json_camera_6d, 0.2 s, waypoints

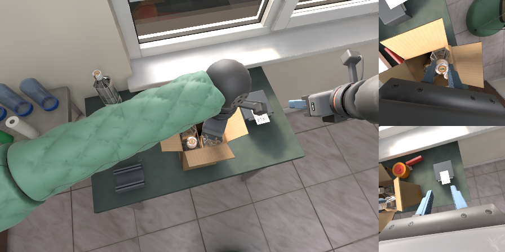R 295 -63 556, -16 -9 98, 97 -23 13, 44. L 67 11 577, 0 42 91, -32 86 -40, 28. Base. Camera 805, 3 -40 -91
{"right": {"position": [0.295, -0.063, 0.556], "rotation": [-0.211, -0.970, -0.124, 0.965, -0.226, 0.131], "gripper": 0.044}, "left": {"position": [0.067, 0.011, 0.577], "rotation": [0.948, 0.290, -0.132, -0.319, 0.860, -0.399], "gripper": 0.028}, "base": [0.000, 0.000, 0.000]}

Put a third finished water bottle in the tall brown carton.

{"right": {"position": [0.296, -0.063, 0.556], "rotation": [-0.211, -0.970, -0.123, 0.965, -0.227, 0.130], "gripper": 0.044}, "left": {"position": [0.066, 0.027, 0.611], "rotation": [0.948, 0.290, -0.132, -0.319, 0.859, -0.400], "gripper": 0.000}, "base": [0.000, 0.000, 0.000]}
